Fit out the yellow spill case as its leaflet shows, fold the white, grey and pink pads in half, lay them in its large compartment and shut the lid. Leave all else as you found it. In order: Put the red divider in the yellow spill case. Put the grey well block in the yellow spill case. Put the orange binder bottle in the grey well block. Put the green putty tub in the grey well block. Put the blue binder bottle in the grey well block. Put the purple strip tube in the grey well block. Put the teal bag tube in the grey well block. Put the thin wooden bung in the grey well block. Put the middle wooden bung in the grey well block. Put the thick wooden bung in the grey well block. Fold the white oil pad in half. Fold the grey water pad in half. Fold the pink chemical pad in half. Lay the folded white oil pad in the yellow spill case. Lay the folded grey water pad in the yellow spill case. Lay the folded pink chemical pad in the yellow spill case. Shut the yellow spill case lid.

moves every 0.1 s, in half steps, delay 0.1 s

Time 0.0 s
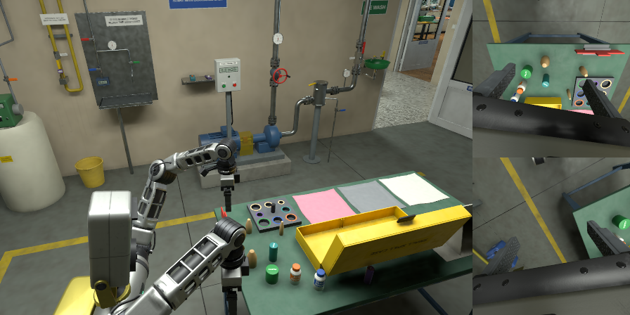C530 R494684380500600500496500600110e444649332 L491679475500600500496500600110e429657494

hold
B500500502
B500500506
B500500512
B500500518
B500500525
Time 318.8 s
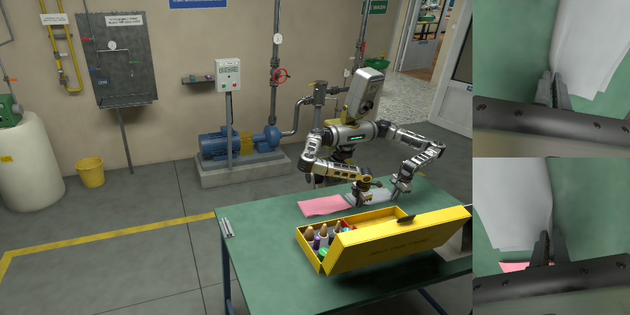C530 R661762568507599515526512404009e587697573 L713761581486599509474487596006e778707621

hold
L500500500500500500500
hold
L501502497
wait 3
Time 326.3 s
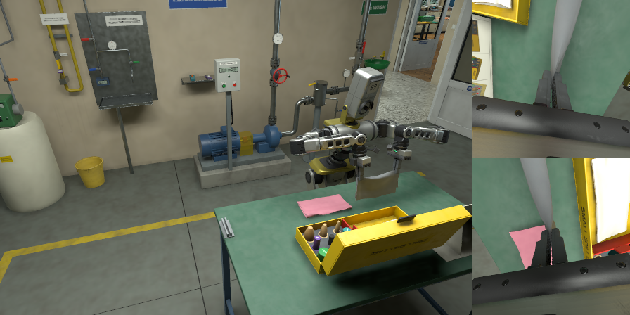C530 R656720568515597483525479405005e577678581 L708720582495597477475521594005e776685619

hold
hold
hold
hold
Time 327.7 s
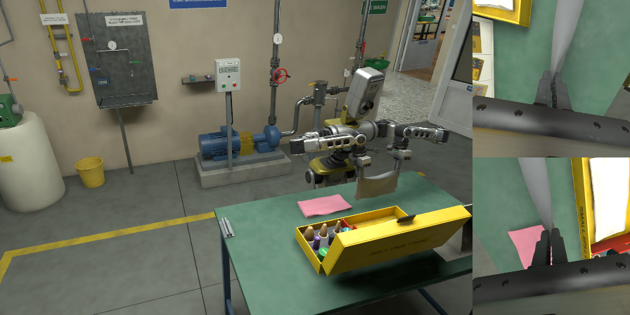C530 R655719566515597482525478406005e576678581 L707719580496597476475523594005e775685618

R469482448487500498500 L469480448487500498500e467478477
R466478443487500498500 L465478444486500496500
R466478443487500498500 L464478442487500498500
R467480440486500496500 L467480440487500498500
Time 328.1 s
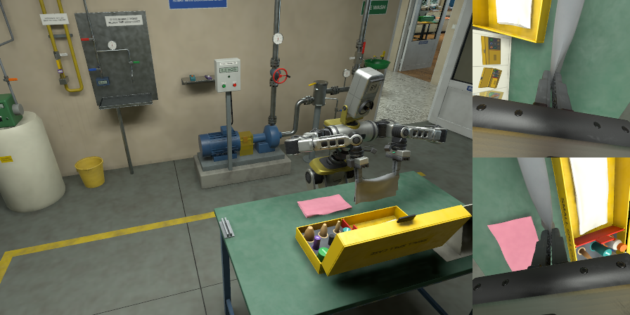C530 R649715555517595474525470408005e571680585 L700715569498595468475530592005e768681613

R472484440486500496500 L472484440487500498500
R475488438489500497500 L475488438489500497500
R479492436492500498500 L479492436489500497500
R482496434492500498500 L482496434490500499500
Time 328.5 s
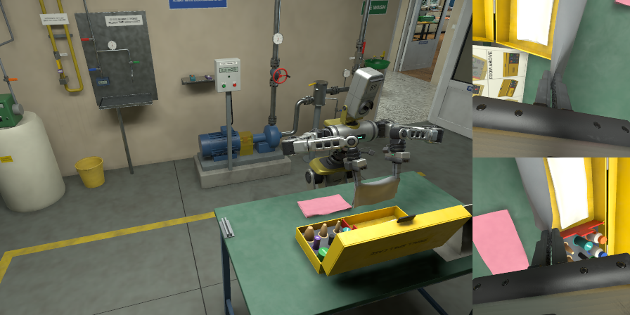C530 R643712542520592467524462410005e568681587 L694712556500592461476538589005e759679608

R485500431490500499500e506502494 L486498433490500499500
R488502432490500499500e508498493 L488500432490500499500
R490502432490500499500 L489502433490500499500
R493504433489500497500 L493504433490500499500
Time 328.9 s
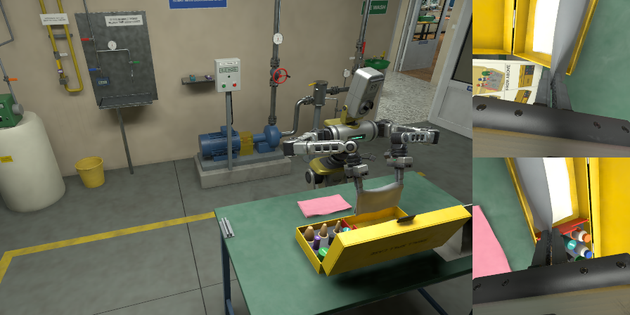C530 R640712528521590461524457413005e569682586 L691712542501590455476543587005e752679604

R499506432489500497500 L499508432489500497500
R506508433489500497500 L506510433489500497500
R511512432489500497500 L511512432489500497500
R512516434489500497500 L514514433487500498500
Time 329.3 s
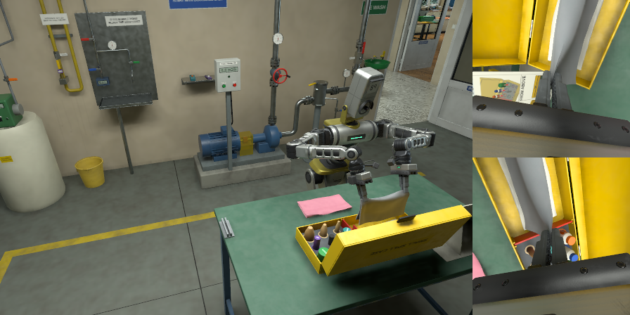C530 R641714513523587455523451416005e573684582 L692714527503586450477550584005e745680601

R512518434489500497500 L512516434487500498500
R515518435487502498500 L515520435489500497500
R515522437487502498500 L515522435489500497500
R516524439489500497500 L515524437490500499500
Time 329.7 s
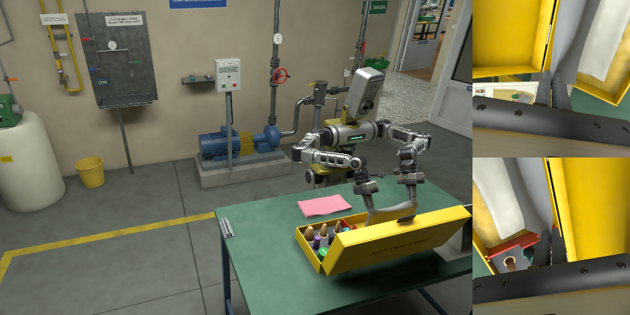C530 R644718499524582449521444420005e579686578 L695718513505582443478556580005e739683599

R514524442489500497500 L514526442490500499500
R511520453492500498500 L511520453490502499500
R508514468495500498500 L507514467
R505506484 L505506484495500498500
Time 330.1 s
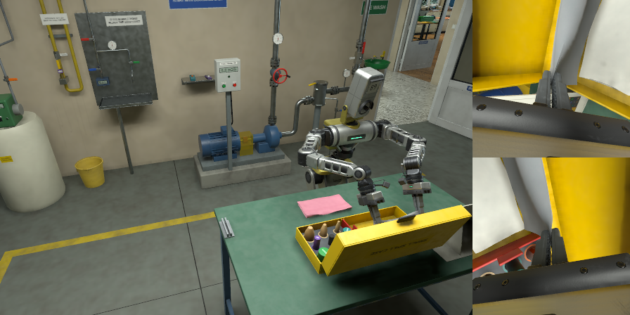C530 R646723488526579444521439423005e586689574 L698722502505579438480561576005e733687597

hold
R500498500498500501500
L500500500
hold
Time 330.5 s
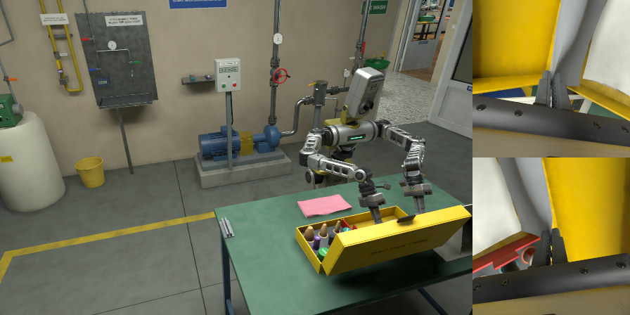C530 R647723487525578443521438424005e588690573 L698723501506578437480563575005e732688597

hold
R500500500
hold
hold
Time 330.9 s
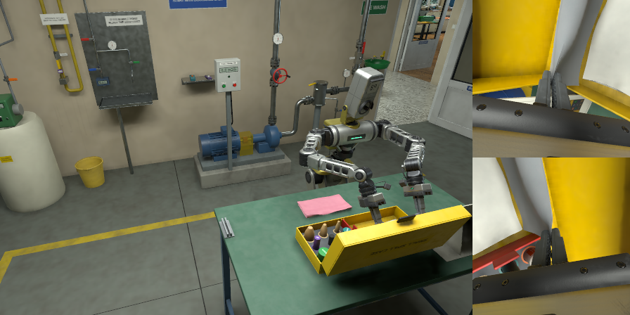C530 R647723487525578443521438424005e588690573 L698723501506578437480563575005e732688597

hold
L500500500500500500500
hold
hold
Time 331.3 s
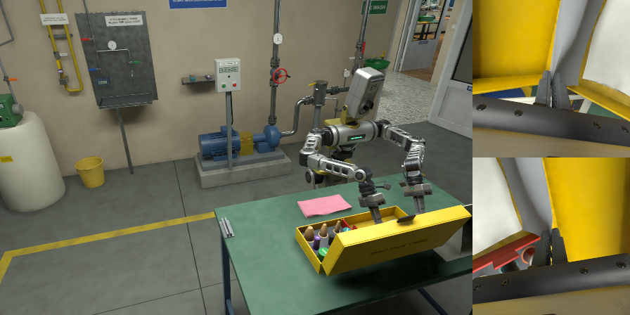C530 R647723487525578443521438424005e588690573 L698723501506578437480562576005e732688597

hold
hold
hold
hold
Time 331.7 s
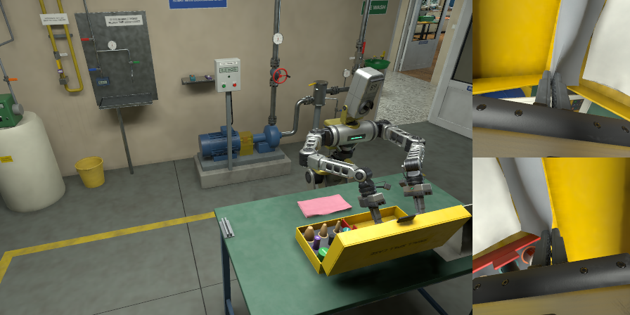C530 R647723487525578443521438424005e588690573 L698723501506578437480562576005e732688597

hold
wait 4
R498506501 L500506500500500500500
R496514502 L497514499
R495524503502500499500 L495522503503500501500
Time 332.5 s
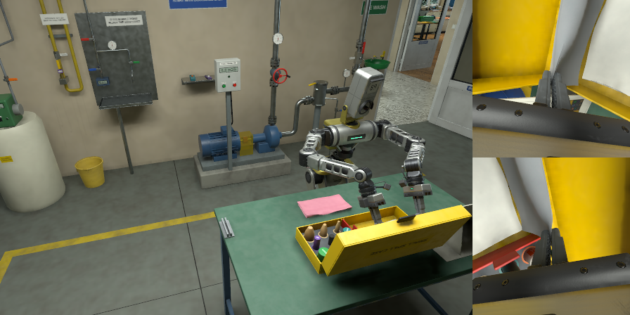C530 R647724487525578443521438424005e588690573 L698724501506578438480562576005e732688597

R493528504503500501500 L494528506
R493530508503500501500 L494530510503500501500
R496528514505500502500 L493528513504500500500
R494524519 L493524517505500502500
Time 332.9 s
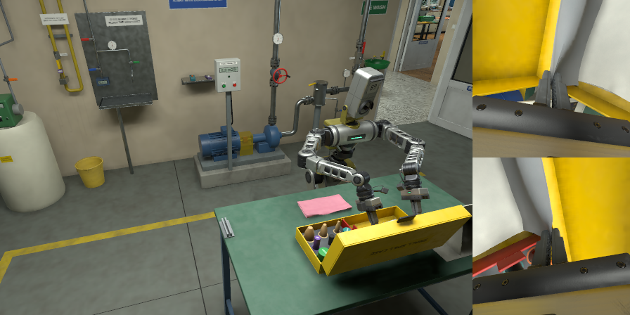C530 R645730488525580445521440423005e586692574 L697730502505579439479560577005e732691597

R494524522505500502500 L494524522505500502500
R494524522505500502500e486498508 L496524523505500502500
R495524521505500502500 L495524521505500502500
R495524521504500500500 L495524521505500502500
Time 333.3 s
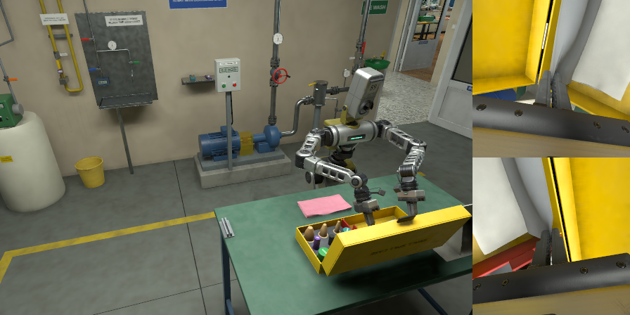C530 R644735493524582448522444420005e584693575 L696735507504582443479557579005e735693597

R494524522505500502500 L494524522505500502500
R495524523505500502500 L495524523505500502500
R495524523507500501500 L495524523505500502500
R494524522507500501500 L494524522507500501500
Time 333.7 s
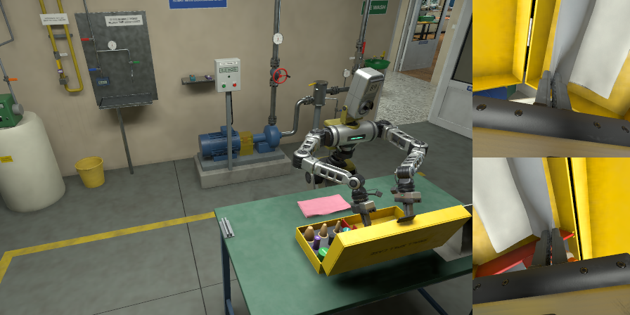C530 R643740497523584451522447418005e581694576 L694740511503584446478554581005e738695597

R495522523505500502500 L494524522507500501500
R495522523505500502500 L495524523507500501500
R493524524508500502500 L495524523505500502500
R495524523508500502500 L495524523506500503500
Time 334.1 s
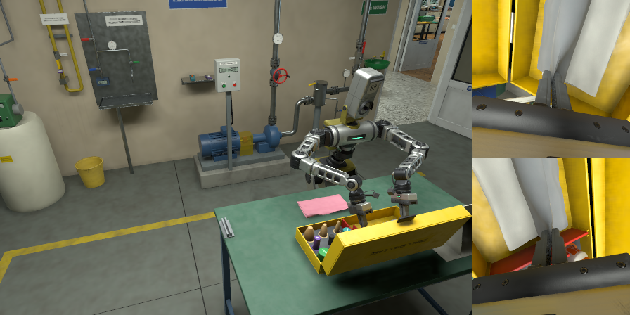C530 R642745502523586455522450416005e578695578 L693745516503586449478550584005e739697598

R495524523505500502500 L495522523506500503500
R492522523505500502500 L495520523507500501500
R492522523505500502500 L493522524507500501500
R495522523505500502500 L493522524505500502500
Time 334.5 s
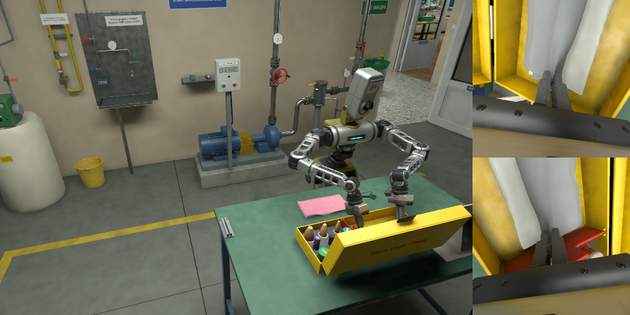C530 R640750507521588459523454414005e576696579 L692750521502588453477546586005e741699598

R495522523505500502500 L495522523505500502500
R494520526505500502500 L495522523
R493520524505500502500 L495522523505500502500
R494516519504500500500 L495516521
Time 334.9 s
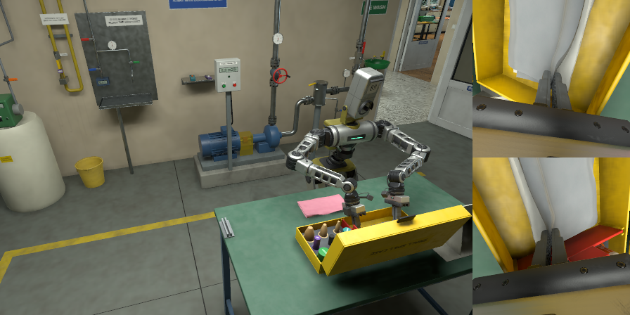C530 R639754512520590462524458413005e574698580 L690754526501590456477543587005e743701599

R496512514504500500500 L496510514504500500500
L498506508
L499504503
hold
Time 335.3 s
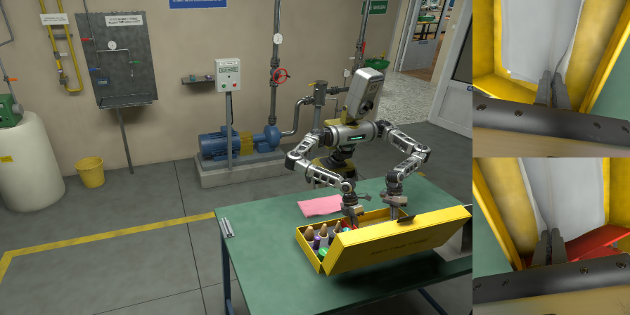C530 R638756515520591463524459412005e572698581 L690756529501591458477541588005e744702599

hold
hold
R501498502500500500519 L500500500500500500519
L500498500
hold
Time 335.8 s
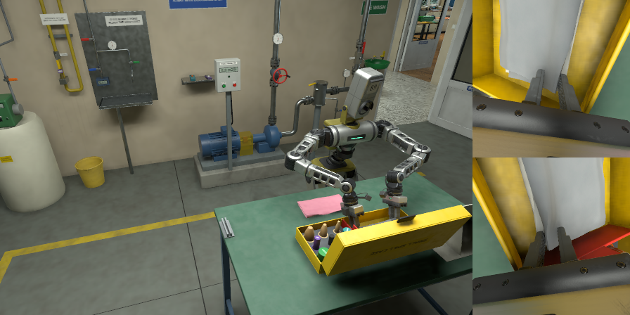C530 R638756515520591464524459412024e572698581 L690756529501591458477541588024e744702599

R499496498500500500496 L500496500501500502494
R498490501 L499490503501500502495
R498482505503500501504 L498482505503500501500
R499468507508500502500 L498468508505500502505
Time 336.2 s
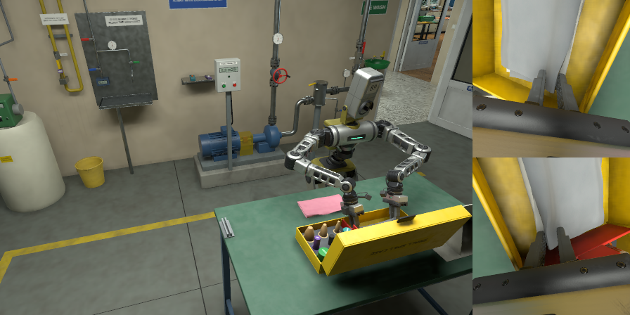C530 R638755515520591464524460412020e572698582 L690755529500591458476541588019e744701599

R499460507508500502500 L498460508508500502500
R499466507508500502500 L498464505508500502500
R498476505 L497476504507500501500
R499488503503500501500 L498488501
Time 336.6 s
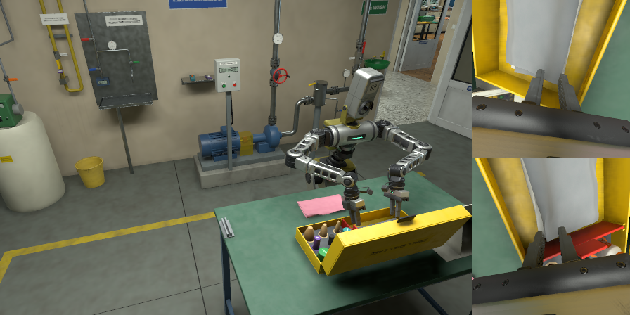C530 R638748517519593469524465409024e573695581 L689747531499593463476536590024e744698599

R500496500
hold
hold
R500500500 L503504496503500501494
L506510490508500502485
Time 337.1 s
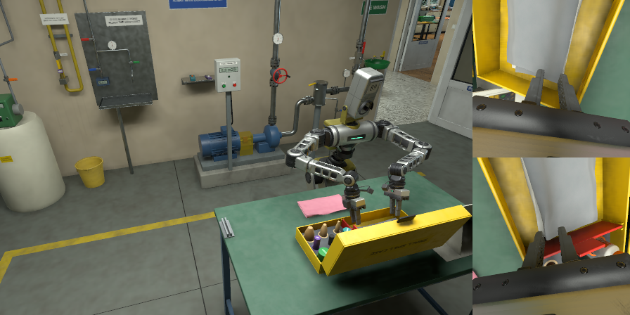C530 R638747517519593469524466409024e573695581 L689746531499593464476535591024e743697599

L506516485514500504500
L507520484515500503500
L506524485514500504500
L505526488511500503500
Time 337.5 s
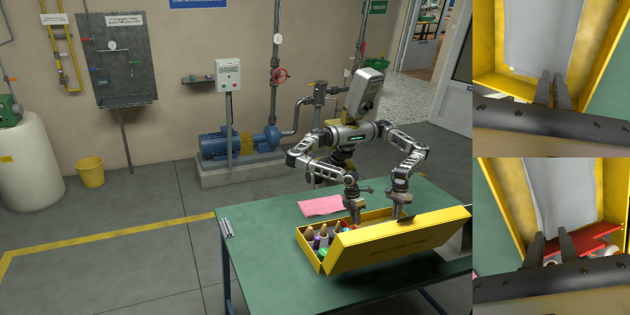C530 R638747517519593469524466409024e573695581 L690749528497596472475526593008e740698598

L504528491508500502500
L502528495505500502503
L501524497505500502503
L502518499503500501496
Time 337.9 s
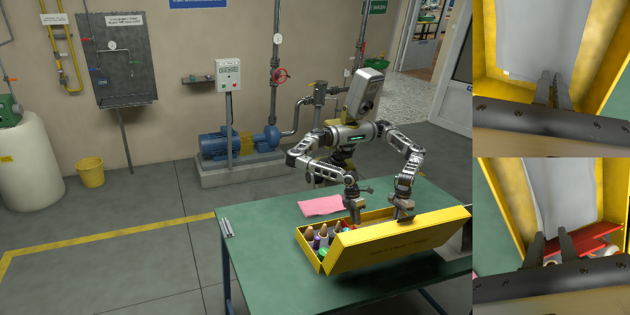C530 R638747517519593469524465409024e573695581 L691755526495598479475519595011e736701597

hold
L502504499
L502502499500500500497
hold
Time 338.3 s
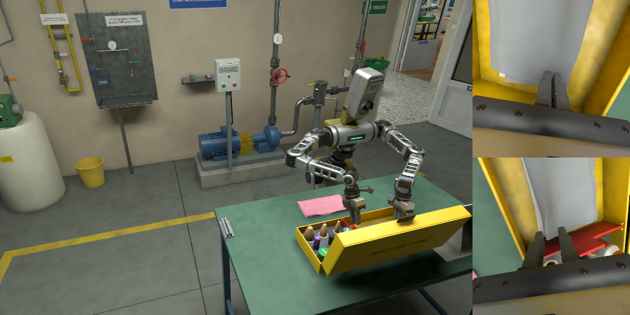C530 R638747517519593469524465409024e573695581 L691757526494598480475518595004e735702597

L500502500500500500506
hold
hold
hold
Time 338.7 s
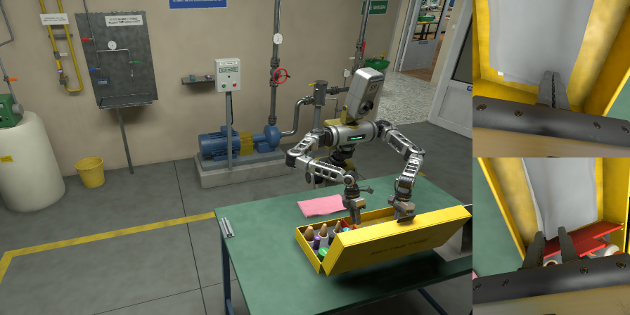C530 R638747517519593469524465409024e573695581 L691757526494598480475518595002e735703597

hold
L500504500
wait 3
L497504504
L498504508
L497504511
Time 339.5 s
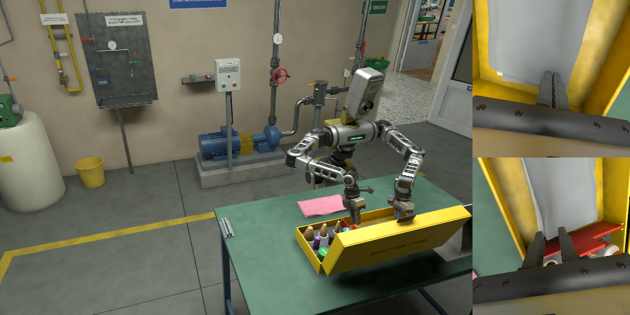C530 R638747517519593469524465409024e573695581 L691758526494598480475518595002e735703597

L498506513
L496506514
L497506515
L497506515
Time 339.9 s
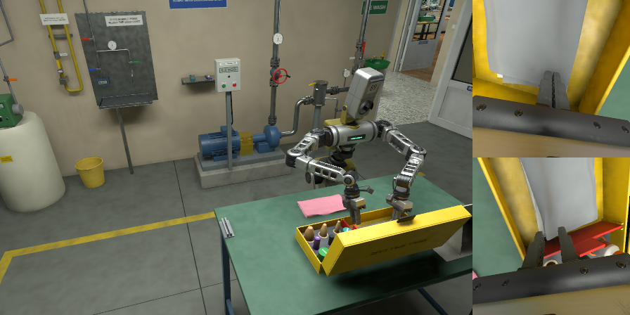C530 R638747517519593469524465409024e573695581 L690758529494598479475519595002e737703597

L497508515
L496508514
L497506511
hold
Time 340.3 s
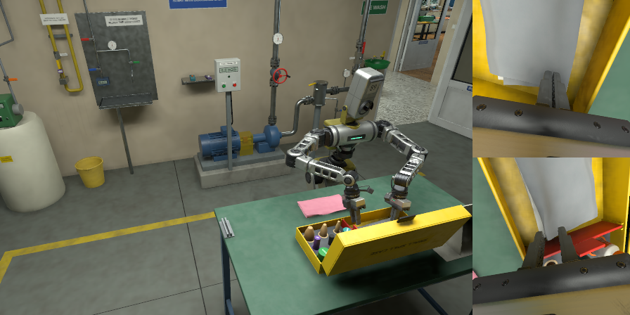C530 R638747517519593469524465409024e573695581 L690758531494598479475519595002e739703598

hold
hold
R500486500503500501503 L500492500
R499472503507500501507 L500476500502500499507
R497456504510498501500 L500456500
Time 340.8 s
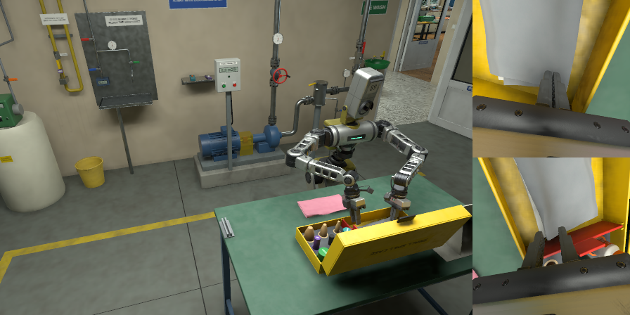C530 R638746517518594470524466409027e573694581 L690757532494598480475518595002e740703598

R494448506511498503500 L497442499499500498507
R491444509511500503500 L494436501
R487448514513500502500 L491438505500500500506
R474462519513500502500e496480505 L483444511
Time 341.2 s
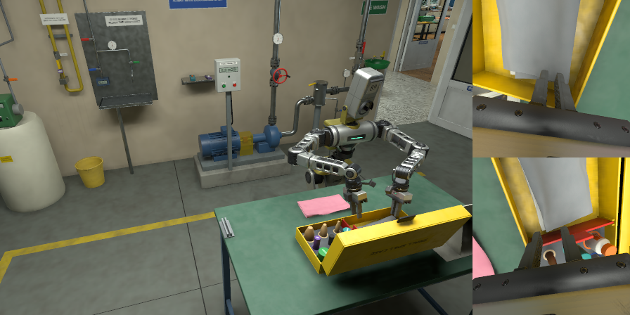C530 R636735518517596477525474407031e575690580 L689746532495598479475519595012e739697597

R467474523511500503500e484484513 L476454515503500501500
R475488516 L482472510
hold
L500500500
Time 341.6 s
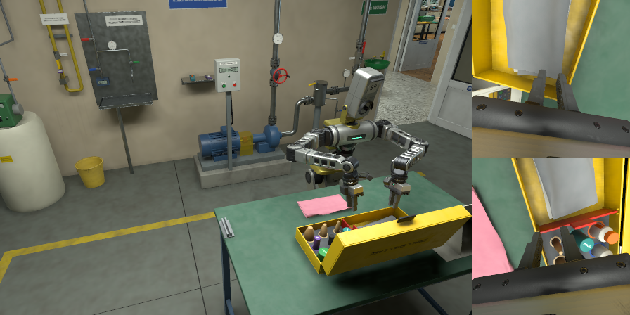C530 R631729522515598484526480405031e573687582 L685737534495598481475517595018e737692597

hold
R496500502 L496498502500500500506
R478496514505500502500 L481488511503500501500
R459494525508500502500 L461478524505500502506
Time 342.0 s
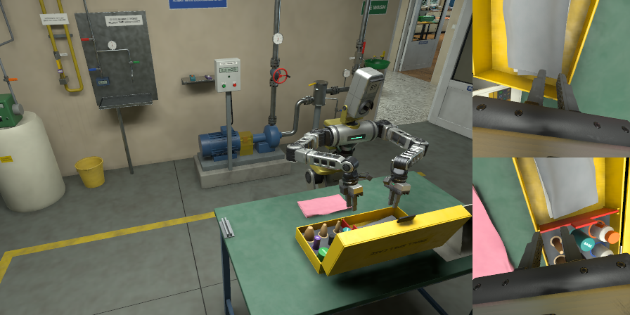C530 R631729522515598484526481405031e573687582 L685737534495598481475517595025e737692597

R448494531510500501500 L451474531505500502500
R447498532510500501500 L449478532507500501500
R448504531511500503500 L448488531507500501500
R447508529509500504500 L445496533508500502500
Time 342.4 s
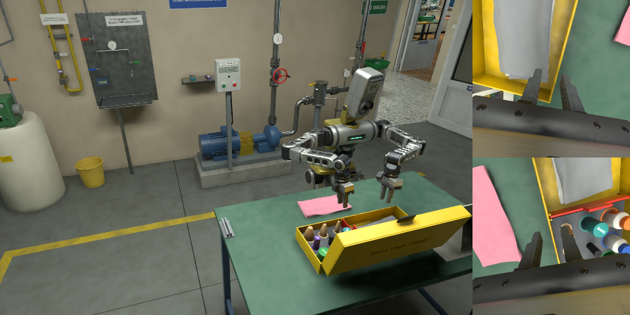C530 R621728528514599491526487404031e567688587 L676732540494599485474513596031e732689597

R447510529509500504500 L443502534511500503500
R447510529510500501500 L443502534511500503500
R447510529510500501500 L443504534510500501500
R448510531511500503500 L446504534510500501500
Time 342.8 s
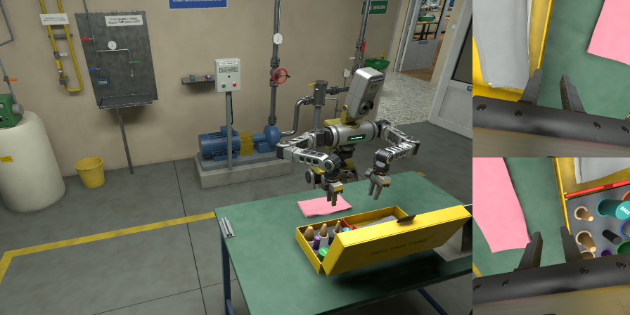C530 R610730534512599498526494404031e561689592 L664731547492599492474506596031e723689596

R454516532511500503500 L449510535511500503500
R461526533510500501500 L453518535509500504500
R465534533508500502500 L460528536509500504500
R468538533509500504500 L466538537510500501500
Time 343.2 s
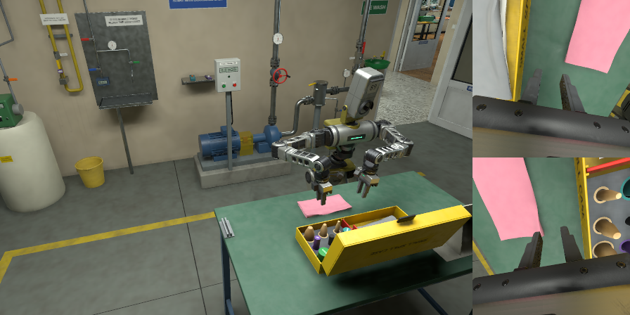C530 R600733541510599505526502404031e556691598 L653734554490599499474498597031e716690596

R473542531509500504500 L472544536510500501500
R479546525510500501500 L475548530509500504500
R489552513507500501500 L486554517508500502500
R496554505505500502500 L495558507507500501500
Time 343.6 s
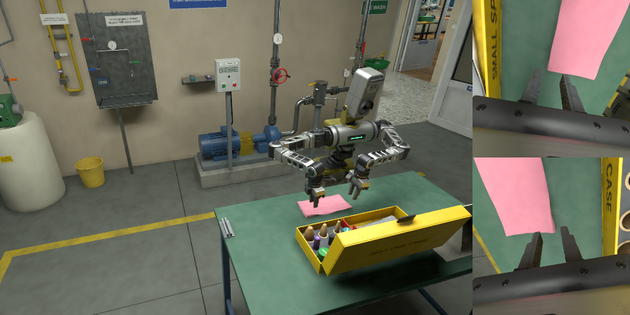C530 R594742547508599511526509404031e552694603 L646743561488599506474491596031e713696596

R498546501504500503500 L499548503
R500530500503500501500 L500532500503500501500
R500514500 L502516499501500502500
hold
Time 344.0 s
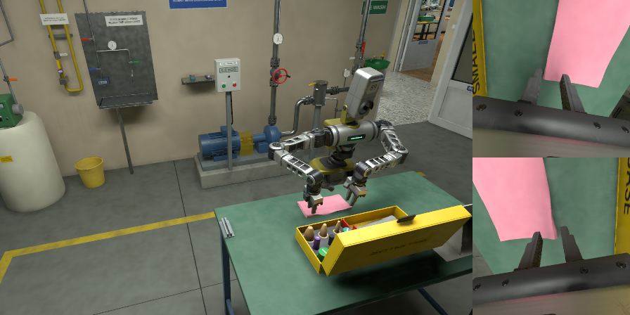C530 R593752548507599514526512404031e553696602 L645753562488599510474487596031e712701597

R501502502
L500500500
hold
R500506500 L500506500
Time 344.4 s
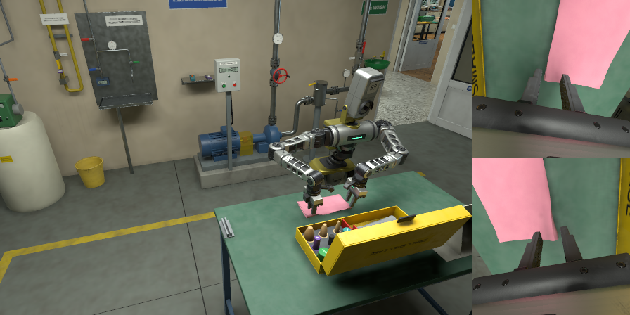C530 R593753548507599515526512404031e553696602 L645753562487599510474487596031e713702597

R500512500 L500512500
R501520502 L500518500
R502524504 L501522497
R500528504 L501526497
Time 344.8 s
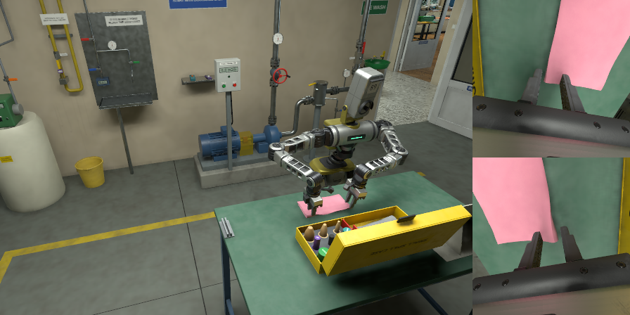C530 R593755548507599515526512404031e553697602 L645756562487599510474487596031e713703597

R499526503500502500500e498498501 L499524498
R499520503 L500520500
R501514502 L500512500
L500506500
